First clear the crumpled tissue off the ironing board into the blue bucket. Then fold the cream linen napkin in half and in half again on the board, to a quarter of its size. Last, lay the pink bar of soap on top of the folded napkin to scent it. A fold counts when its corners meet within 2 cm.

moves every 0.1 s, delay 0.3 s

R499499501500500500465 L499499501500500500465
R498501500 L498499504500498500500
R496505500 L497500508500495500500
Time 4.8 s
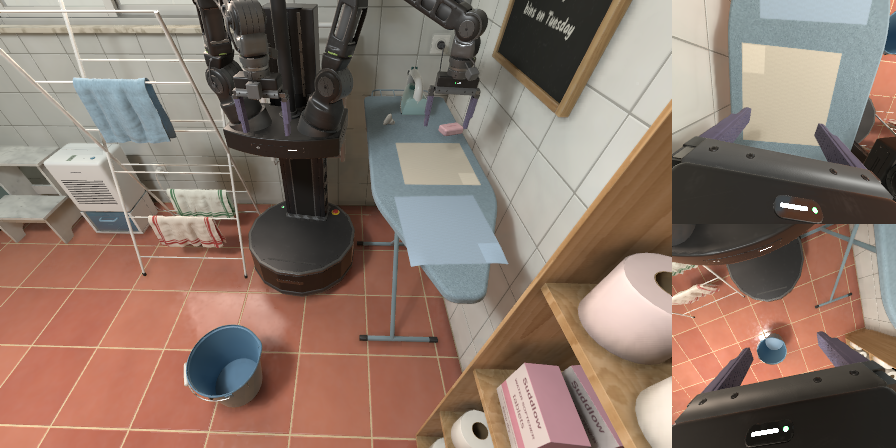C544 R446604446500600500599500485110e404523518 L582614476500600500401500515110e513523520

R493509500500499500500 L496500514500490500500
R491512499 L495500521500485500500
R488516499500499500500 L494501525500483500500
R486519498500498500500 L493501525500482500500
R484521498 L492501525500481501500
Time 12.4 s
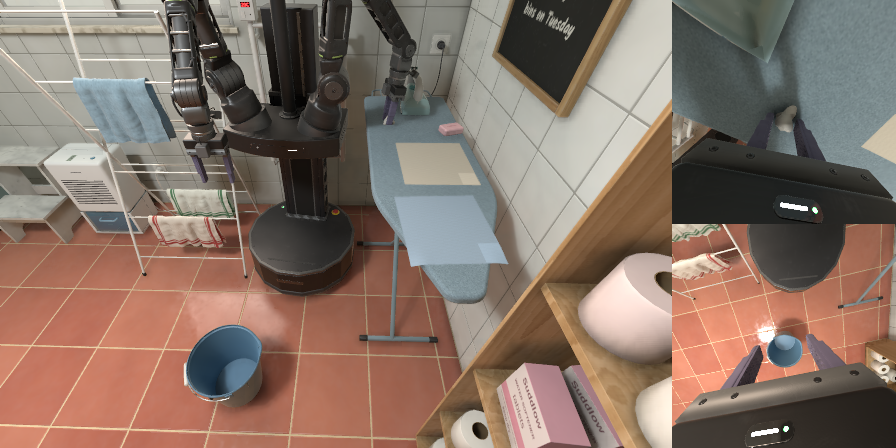C544 R402644443500600500600500498075e391525510 L547644545488599497523500403036e498520521

hold
L500499501500500500497
hold
L500500500500500500497
hold
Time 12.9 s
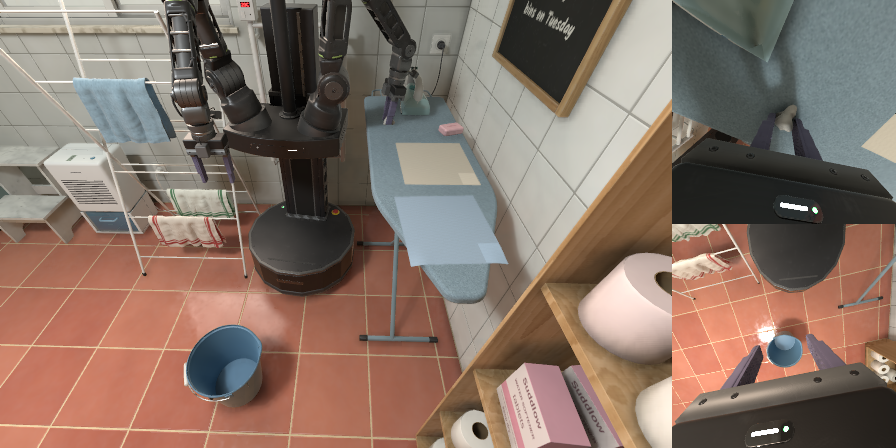C544 R402644443500600500600500498075e391525510 L547644545488599497523500403027e498520520

L499500500500500500497
hold
L500499501500500500497
hold
L499500501500500500497
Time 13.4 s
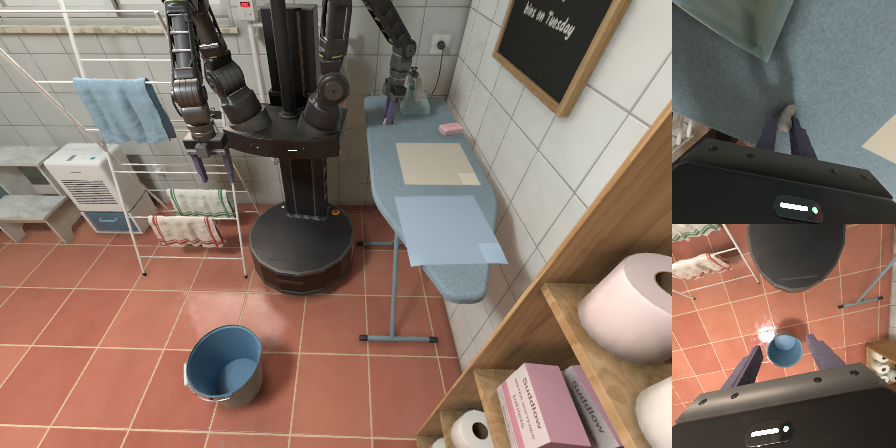C544 R402644443500600500600500498075e391525510 L547644545488599497523500403021e498520521

L499500500
L500499500500500500497
hold
L499500501500500500497
hold
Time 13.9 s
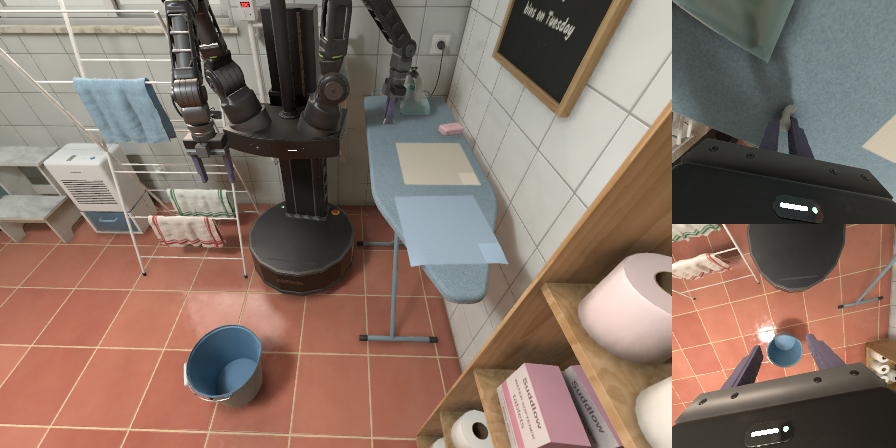C544 R402644443500600500600500498075e391525510 L547644545488599497523500403013e498520520

L500500500500500500497
L500499500
L500498500
L501489500500501499500
L504478498500502497500e480499495
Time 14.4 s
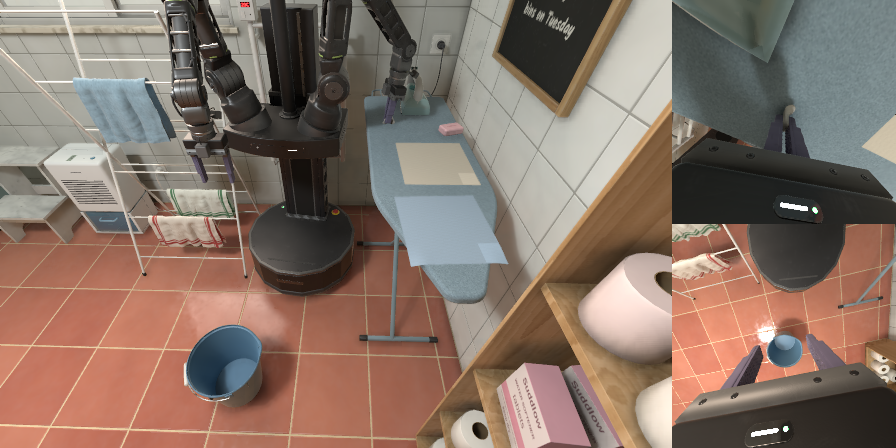C544 R402644443500600500600500498075e391525510 L547644545488599497523500403008e498520520

L508467490500504496500
L513463481501506495500
L518471470501510495500
L520482463500514495500
L517491468500513496500
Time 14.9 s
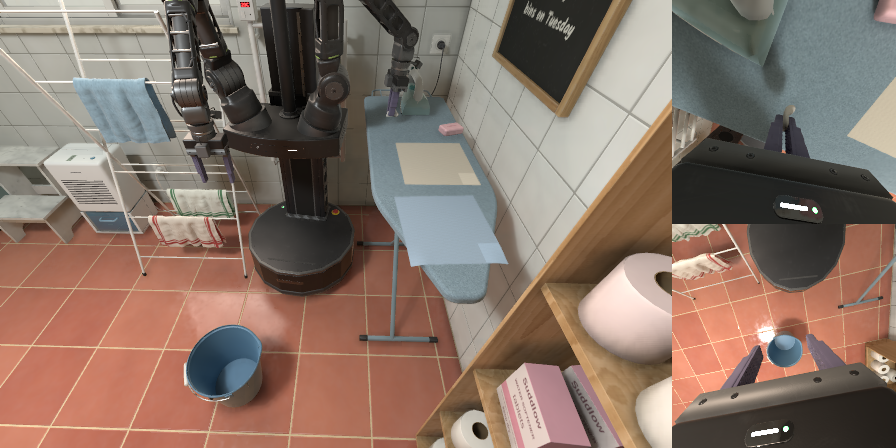C544 R402644443500600500600500498075e391525510 L550633542493600498518500402008e490520519

L511496477499509497500
L506498488
hold
L500500500
hold
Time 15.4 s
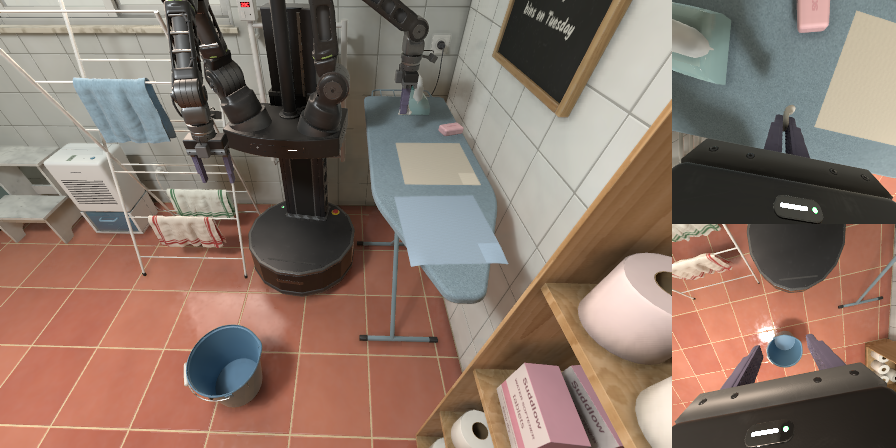C544 R402644443500600500600500498075e391525510 L558626527500600500499500400008e483520520

L499500499500501500500
R497501501 L497500491500503500500
R494501501 L495499480500506500500
R490502501 L491499467500510500500e490502500
R488503501500501500500 L488499456500514500500e490502502
R484504501500502500500 L486500451500516500500e494501505
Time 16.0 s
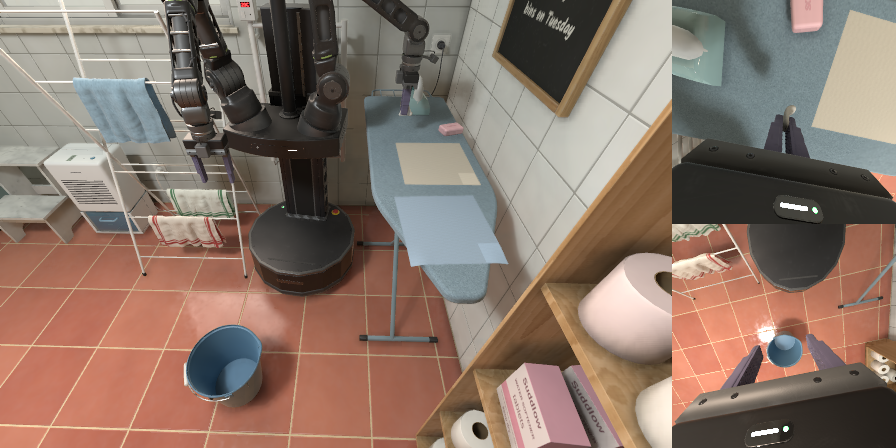C544 R402644443500600500600500498075e391525510 L558626525500600500496500400008e482520521

R481505502500502500500 L485500450499517500500e498500507
R479506502500502500500 L483501449499517500500e502499506
R478506502500502500500 L482502450499517500500e506499505
R477506502500502500500 L480504451499518500500e510499504
R477506503500502500500 L478504451499518500500e513498501
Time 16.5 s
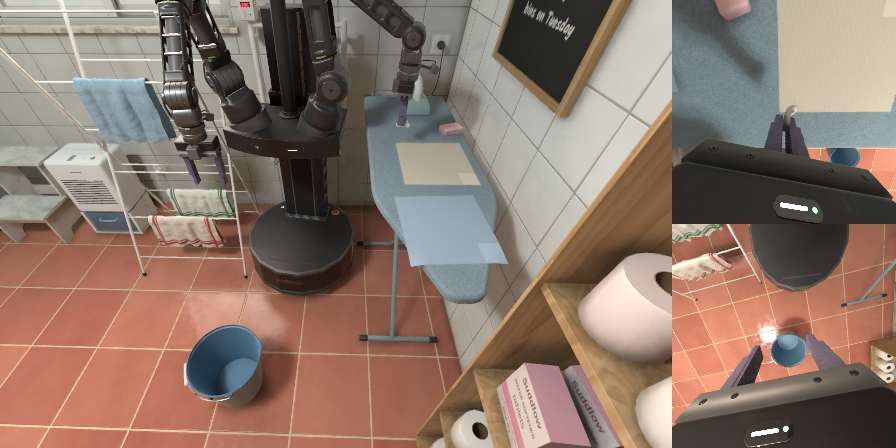C544 R394646444500600500600500496075e388525509 L552626501500600500471500404008e479521523

R478506502499502500500 L476505452499518500500e516498498
R481505501499502500500 L474507454499518501500
R485503502500502500500 L473508456499518501500
R488502501 L472508457499518500500
R491502501 L469510457497516500500
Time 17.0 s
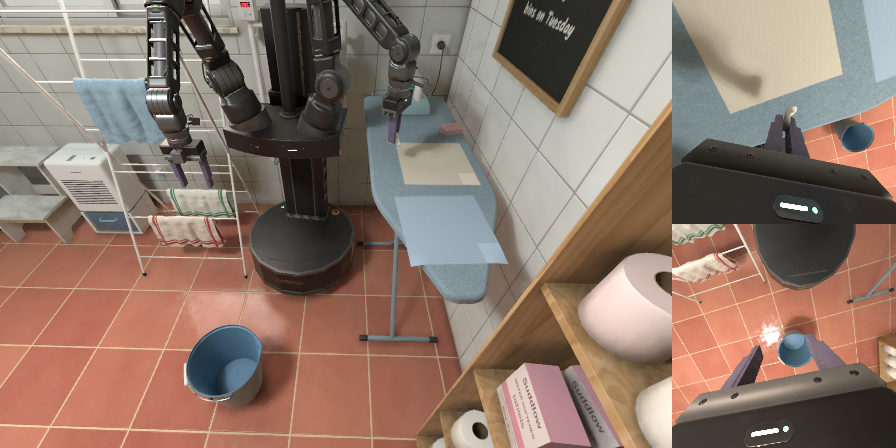C544 R382649444500600500600500492075e384526508 L540628474501600501441501419007e484520523

R494502501 L467511459496514500500
R497500501 L465512461495513500500e523502485
L464513463495513501500e526504483
L465514466495512501500e532507481
L466514469496511500500
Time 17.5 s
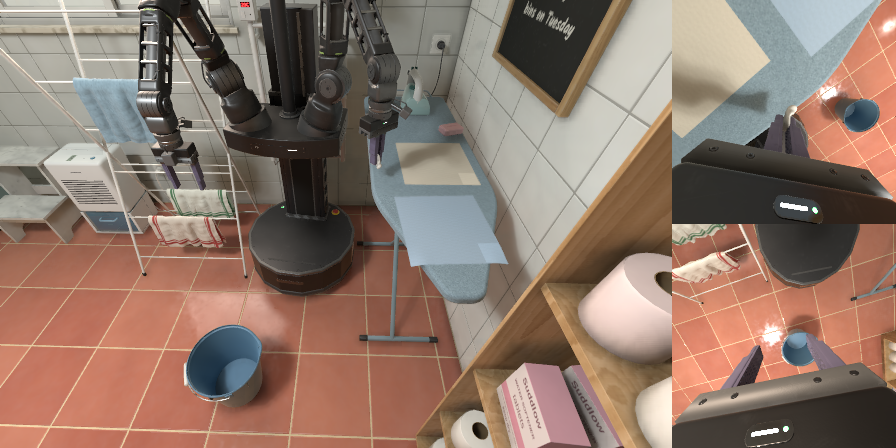C544 R376651445501600500600499490075e382527507 L524634451501600499419500441007e497520518

L468512473495509500500e568525481
L471509476494508501500e565532479
L472510479496508501500
R499500501500501500500 L468513478496508500500
L461516476495510500500
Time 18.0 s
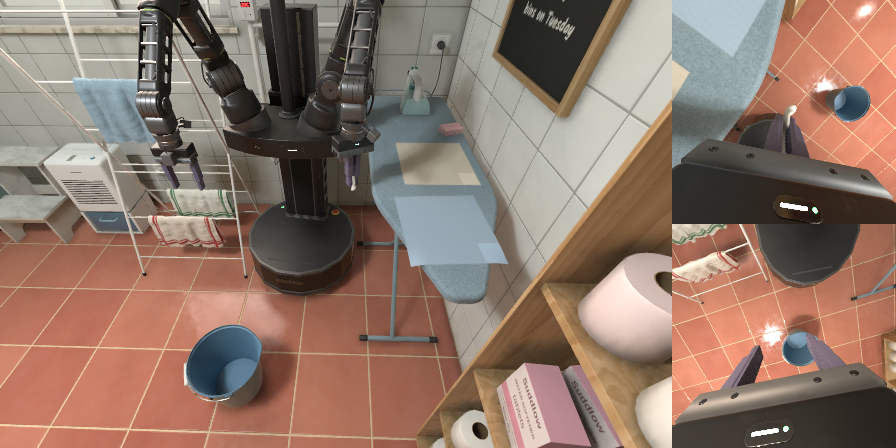C544 R376651445500600500600500490075e382527508 L507640434500600493409497459007e522527508

L456518476495511500500
L455519478496511500500
L455519479495511500500
L455519479495511500500
L455519479495511500500
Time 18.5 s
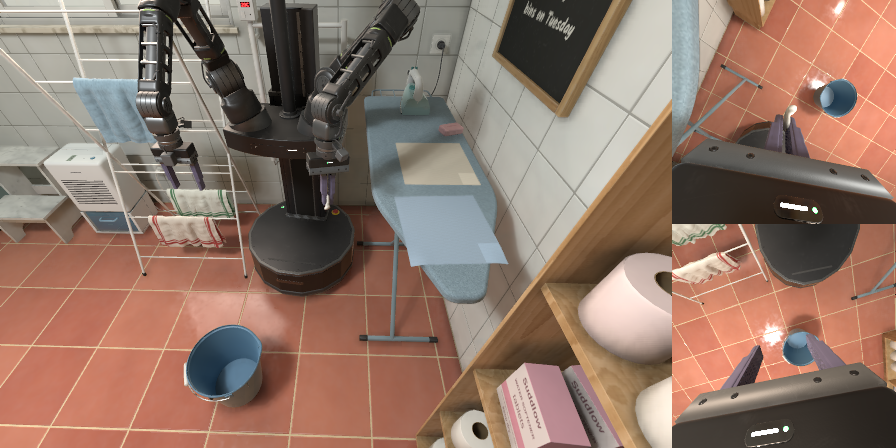C544 R376651445500600500599500489075e382527507 L486649420497599485403494477007e536543488

L456519479495511500500e482528464
L456518479495511501500
L456518479495511501500
L455518479495511500500
L455519479495511500500
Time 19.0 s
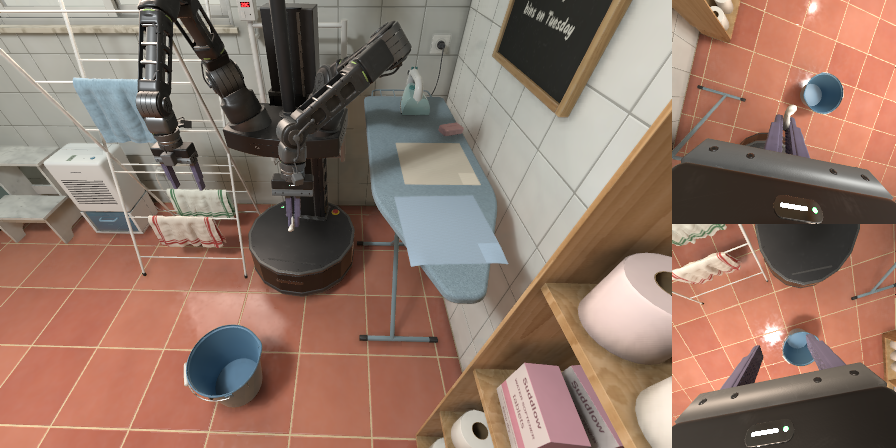C544 R376651445500600500599500489075e382527508 L461660408494597478400493498007e528557466

L456519478495511500500e469528478
L456518478495510501500e469530481
L456518478496510501500
L456518478495511500500
L456518478495511500500
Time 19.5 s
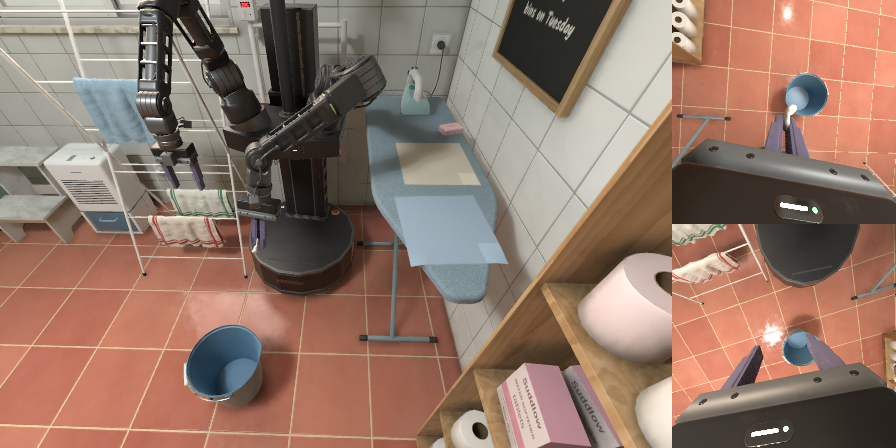C544 R376651445500600500599500489075e382526508 L435672396489596473402494519007e512571451

L456518478495511501500
L457518477495511501500
L456517477495511501500e459535501
Re504500498 L456517477495511501500
L458516478495510501500
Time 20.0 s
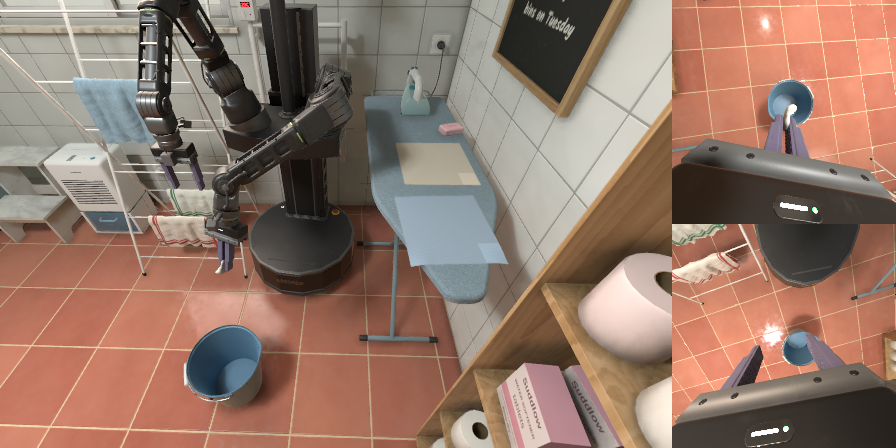C544 R376651445500600500599500489075e382527508 L410683385483593469408496539007e490587445

L466513481495508501500
L476509486496506501500
L488504491
L497500495499501501500
hold
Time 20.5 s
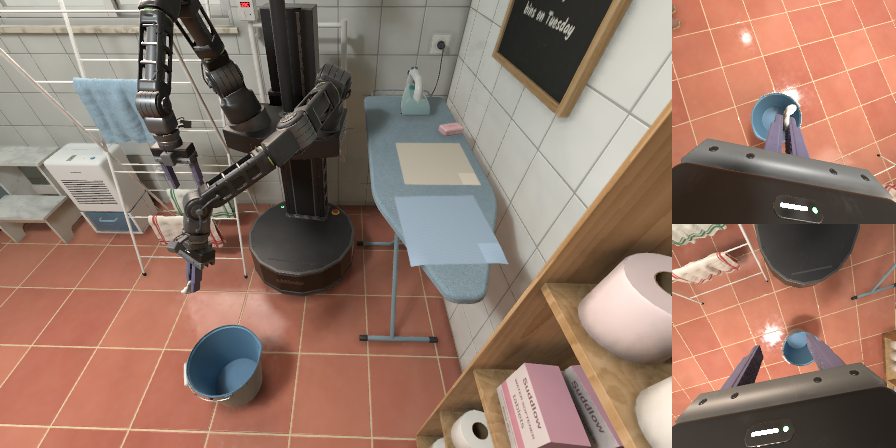C544 R376651445500600500599500489075e383526508 L387693374476591466417499556007e465605450

hold
hold
hold
R501499501
R502498502 L502497501
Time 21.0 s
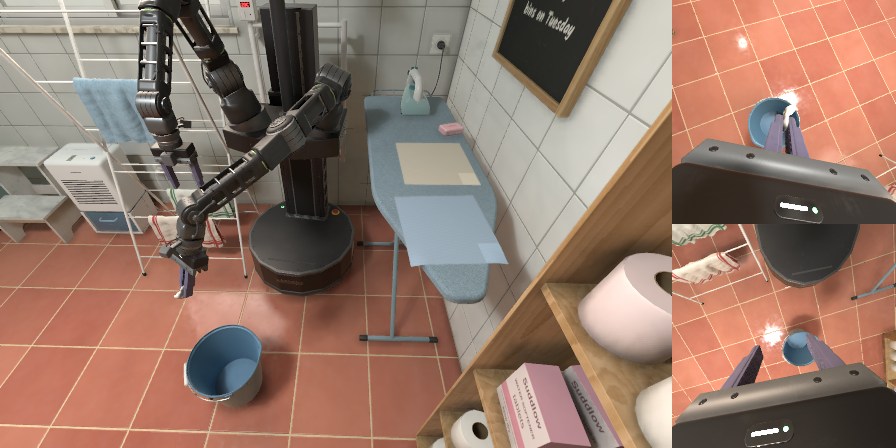C544 R376651445500600500599500489075e383526508 L383694372475590466419500559007e458610453

hold
R501499501
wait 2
L501499501
R501501501 L501501501
R501504501e501505499 L501504501e499507501
R500507501e500510500 L501507501e500510500
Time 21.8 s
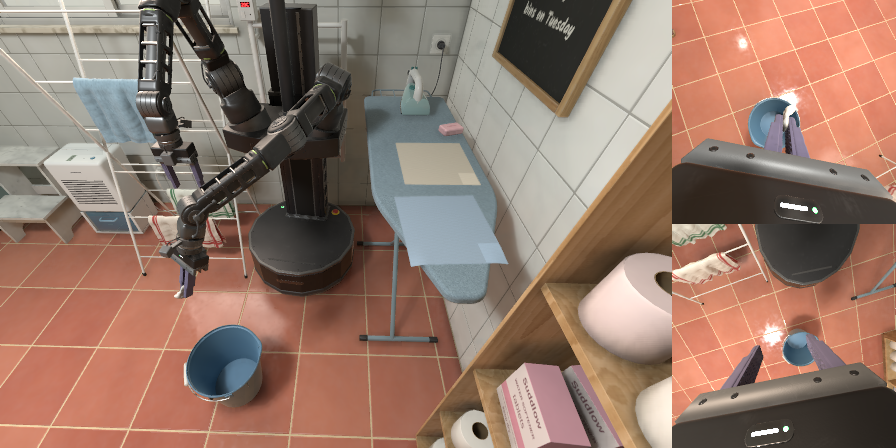C544 R376651445500600500599500489075e383526508 L384694372475590465419500559007e459609452

R500510501e500513500 L501510502e500513500
R501513500e500515499 L501513501e499515500
R501517500e501518499 L501517501e499519501
R501520501e501521499 L501519501e499521501
R501522501e501522498 L501521501e498523501
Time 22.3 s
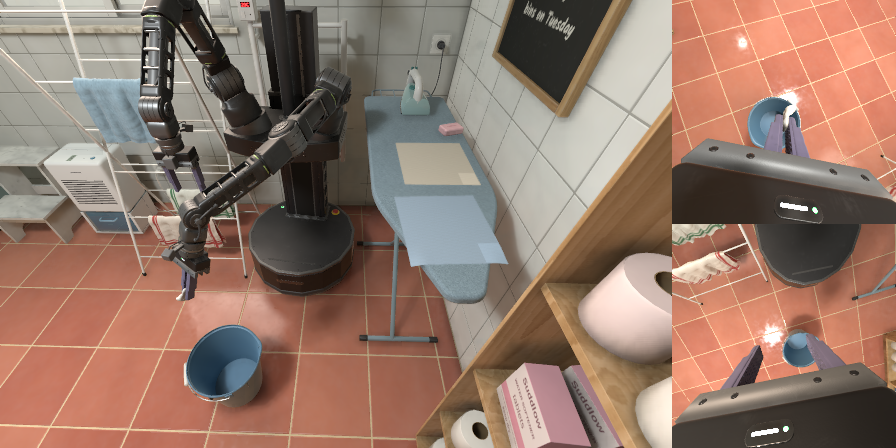C544 R376655445500600500599500489075e383530508 L384698372475590466419500559007e459613452

R501525501e501523496 L501524501e496525503
R500523501e501522497 L500523501e497524502
R500521501e500521498 L500521501e498523501
R501519501e500520499 L501518501e499521501
R501519501e500520499 L501518501e499520501
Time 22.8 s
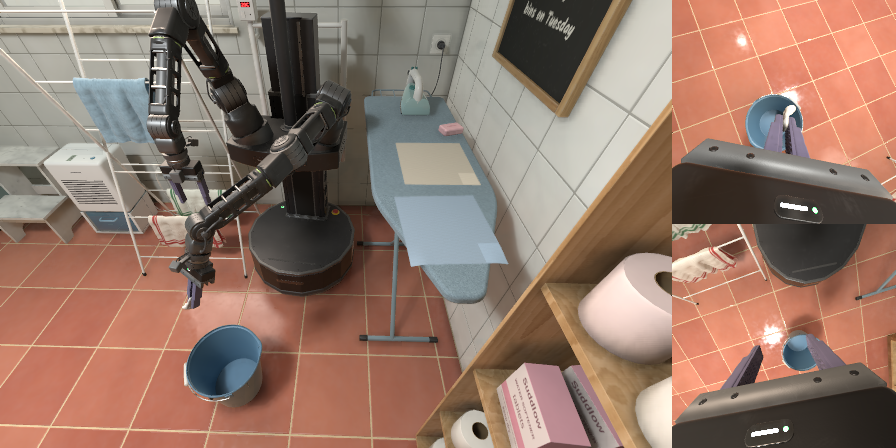C544 R376667445500600500599500489075e383541507 L384709372475590466419500559007e459624453

R501519501e501520499 L501519500e499520501
R500518501e500520500 L501518500e500520500
R501518500e500520499 L501518501e500521500
R501518500e500520499 L501518501e499520501
R501518501e501520499 L501518501e499520500
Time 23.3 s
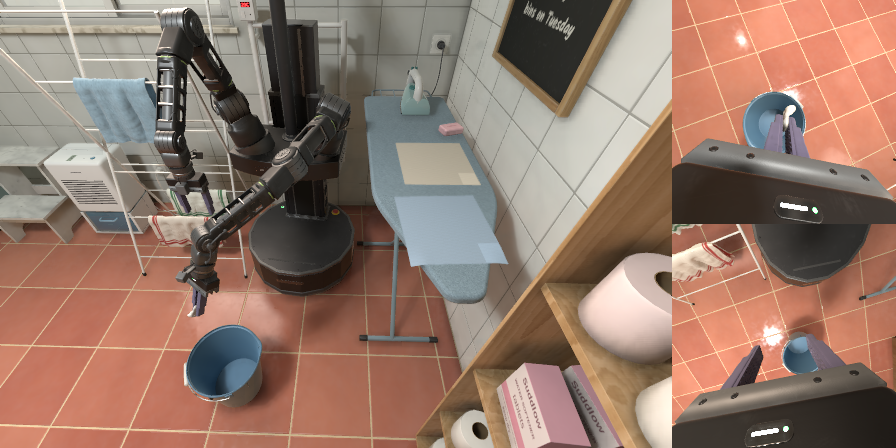C544 R376679445500600500599500490075e384552506 L384722372475590465419500559007e458636453

R500518501e500520500 L500517501e500520500
R500520501e500521499 L500519501e499521501
R501520501e500521499 L501519501e499521501
R501519501e500520499 L501519501e499521500
R501518500e501520499 L501518501e499520500
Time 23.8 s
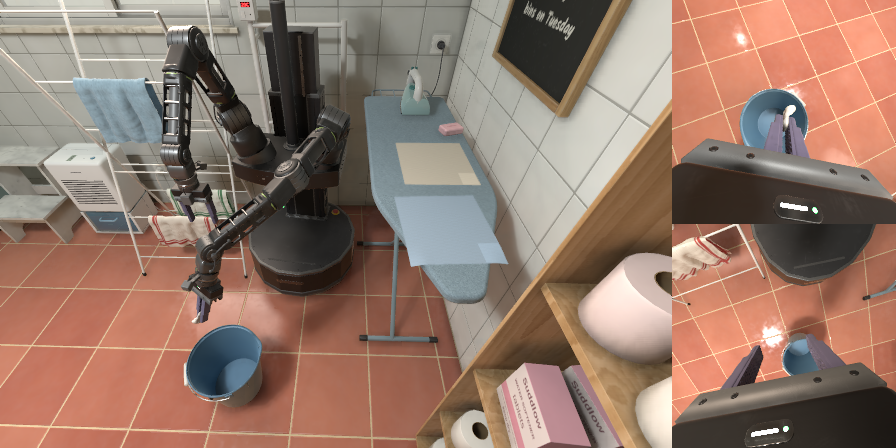C544 R376690445500600500599500489075e383563507 L384733372475590465419500559007e459646453

R500518500e501520499 L501518501e499520500
R500518501e500520500 L501518501e499520500
R501518501e500520500 L501518501e499521501
R501519501e500520499 L500518501e499521501
R501519500e500520499 L501519500e499520501
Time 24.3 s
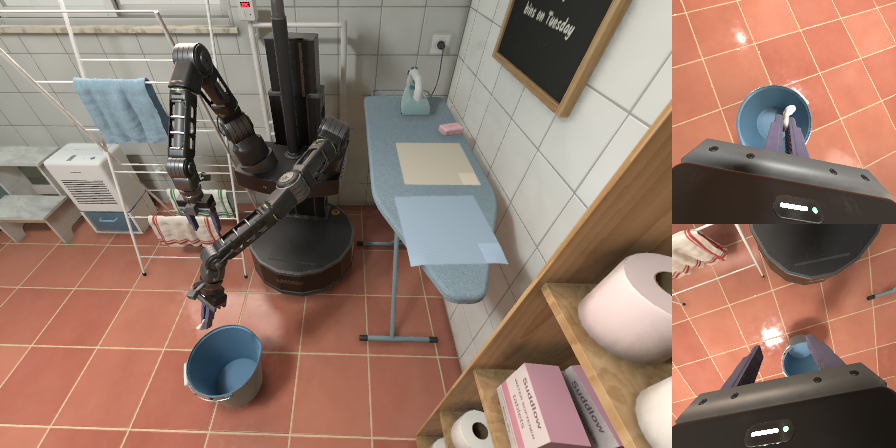C544 R376701445500600500599500490075e384574507 L384744372475590465419500559007e459657453

R500520500e501521498 L501520500e498521501
R500520501e501521499 L501519501e499521501
R501519501e500520500 L500518502e500521500
R501517501e500520500 L500517501e500520500
R500519500e500520499 L501519501e499521501
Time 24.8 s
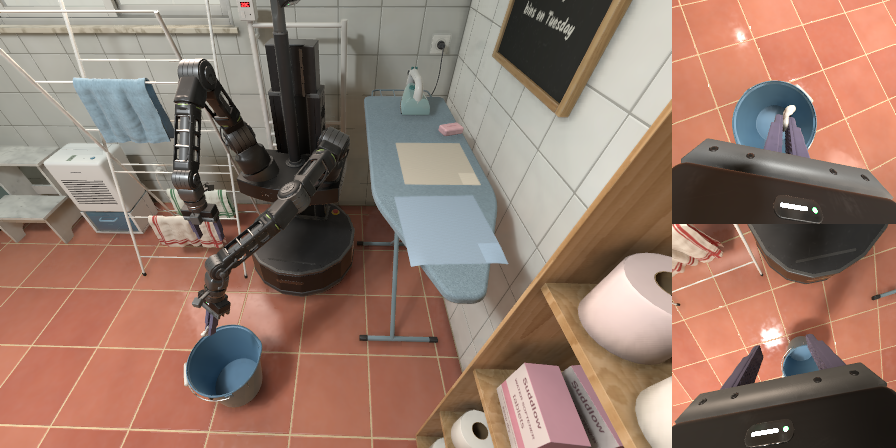C544 R376712445500600500599500489075e383585506 L384755372475590465419500559007e458668453

R500519500e500520499 L501519500e499520501
R501519501e501520499 L501519500e499521501
R501519501e501520499 L500519500e499521501
R500519501e500521499 L501519501e499521500
R500519500e500521500 L501518501e500520500
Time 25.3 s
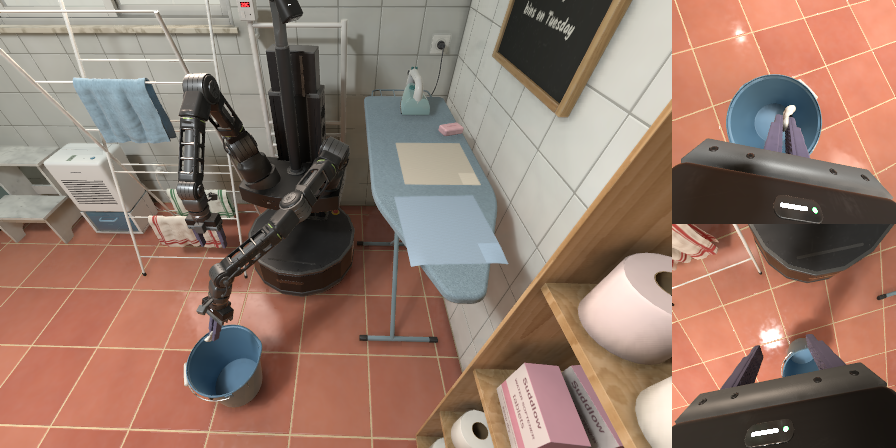C544 R376723445500600500599500489075e383596506 L384766372475590465419500559007e458679453

R501519500e500521499 L500519501e500521500
R501520501e500521499 L500520501e499521501
R500519501e500520499 L501519501e499521500
R500518500e500520500 L501517500e500519500
R501519500e501521499 L501519501e499521501
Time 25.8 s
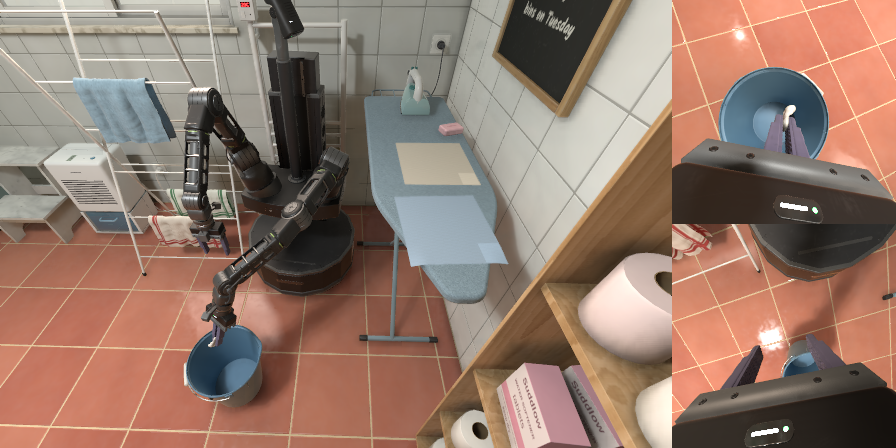C544 R376734445500600500599500489075e383607507 L384777372475590466419500559007e458691453

R501520501e501521499 L500519501e499522501
R500518501e500520500 L500518501e500520500
R500516500e499520502 L501516500e501518499
R500513500e499519503 L501512500e502516498
R501509501e500514502 L500509501e501513499
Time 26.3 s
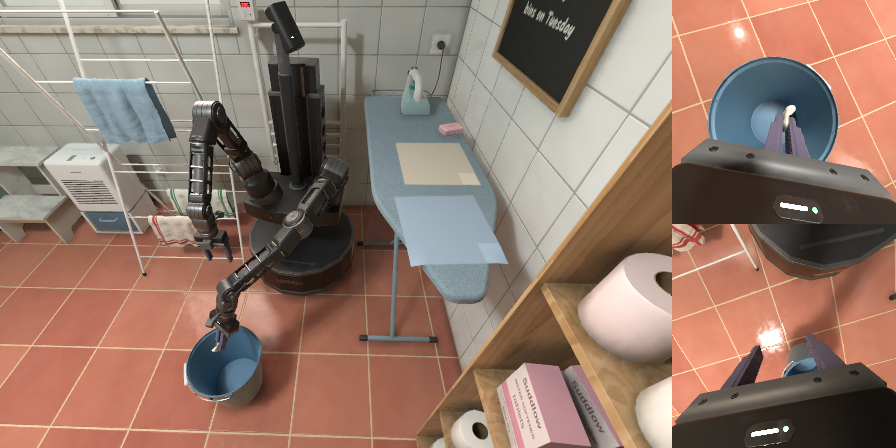C544 R376745445500600500599500489075e384618507 L384788372475590466419500559007e458702453

R501506500e500508500 L500506501e500508500
L501503500e499505501
R500501501
hold
hold
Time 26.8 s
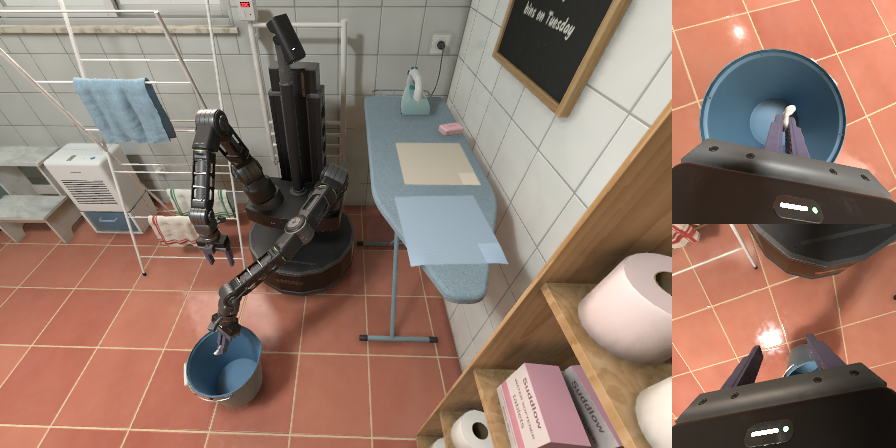C544 R376750445500600500599500489075e383626508 L384793372475590465419500559007e459709452

hold
R500500500 L501500501
R500504500e501505499 L501504501e499505500
R501511500e501512499 L500511501e499512501
R501518501e501519498 L500518501e498519501
R500524501e501522496 L500523500e497524502
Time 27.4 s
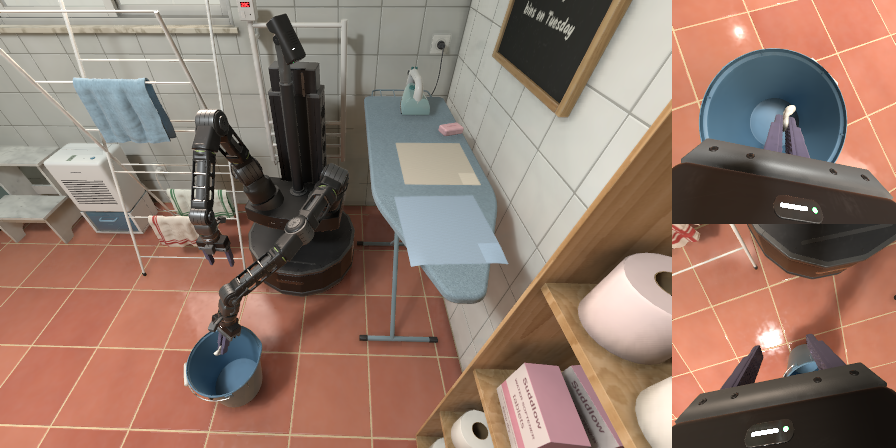C544 R376751445500600500599500489075e383626508 L384794372475590465419500559007e459709452

R500525500e501523496 L500524500e497525502
R500523500e501522497 L500523501e498524501
R501519500e500521499 L501519500e500521500
R501519501e500520500 L501518500e500520500
R500518501e500520500 L500518500e500520500
